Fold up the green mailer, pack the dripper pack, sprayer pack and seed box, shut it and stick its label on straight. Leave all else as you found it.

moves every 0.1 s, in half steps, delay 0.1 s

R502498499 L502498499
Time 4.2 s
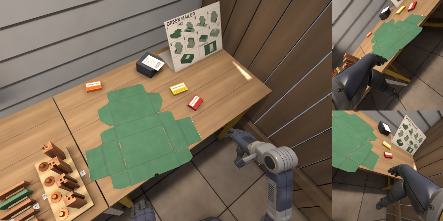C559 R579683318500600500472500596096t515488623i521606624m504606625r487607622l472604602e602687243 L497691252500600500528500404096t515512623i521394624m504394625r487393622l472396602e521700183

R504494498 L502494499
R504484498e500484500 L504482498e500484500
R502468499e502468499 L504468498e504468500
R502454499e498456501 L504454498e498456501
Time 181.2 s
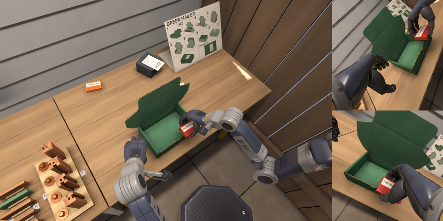C559 R534692342480597484439500579050t515512625i521577625m505577625r488577622l472576609e614690298 L487682309500598517503517402062t515491624i521415626m504414625r488414621l473412609e520681224

hold
L503498501
R504498500
L503498501
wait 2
R480514527t500516498i500493500r500498500l501499500
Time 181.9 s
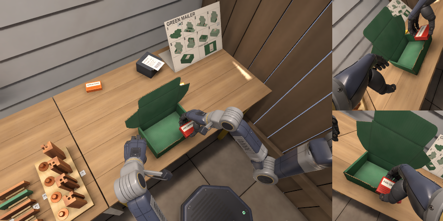C559 R535692343480597484439500579050t515512625i521577625m505577625r488577622l472576609e614690298 L487682310500598517503517402062t515491624i521415626m504414625r488414621l473412609e520681224

R461530553500502500500
R460538556
R468542542
R481548528
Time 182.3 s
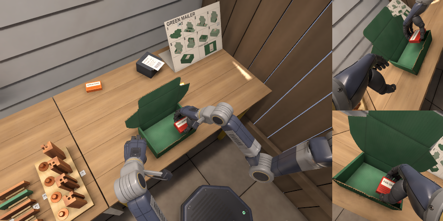C559 R527699352480597484439501579050t515512625i521577626m505577625r488577622l473576609e609688301 L486682310500598517503517402062t515491624i521415626m504414625r488414621l473412609e520681224

R490552519
R495556512501500502500
R496554509
R498542505
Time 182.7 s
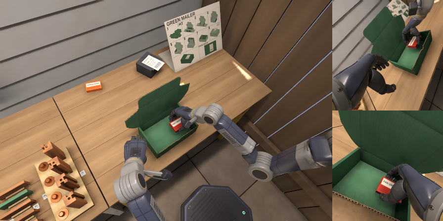C559 R524711356480597484439500579050t515512625i521577626m505577625r488577622l473576609e611689301 L487682310499598517503517402062t515491624i521415626m504414625r488414621l473412609e520681224

R501528502
R503522501
R503520501
R502512499
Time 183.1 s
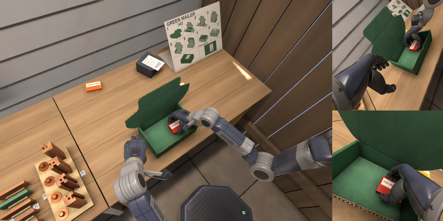C559 R524718357480597484439500579050t515512625i521577626m505577625r488577622l473576609e613690301 L487682310500598517503517402062t515491624i521415626m504414625r488414621l473412609e520681224

R502504499
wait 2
Rt500508499i500496499m500498499r500499500l499500500
Rt499500500i500499500m500499500r500499500l500499500
Rt500499500i500502500m500502500r500502500l500502500
Rt500498500i500503500m500503500r500503500l500503500
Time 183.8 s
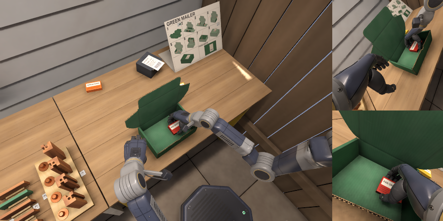C559 R524719357480597484439500579053t515510625i521579626m505579625r487578622l473577609e613690301 L487682310500598517503517402062t515491624i521415626m504414625r488414621l473412609e520681224

Rt500497500i500504500m500504500r500504500l500504500
hold
Rt499500500i500502500m500502500r500504500l500507500
Rt500502500
hold
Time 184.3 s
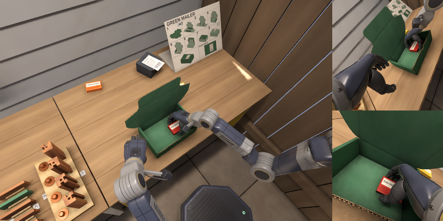C559 R524719357480597484439500579059t515508625i521582626m505582625r487582622l473583609e613690301 L487682310500598517503517402062t515491624i521415626m504414625r488414621l473412609e520681224

Rt500502500
Rl499500500
hold
R503482501
R504458498
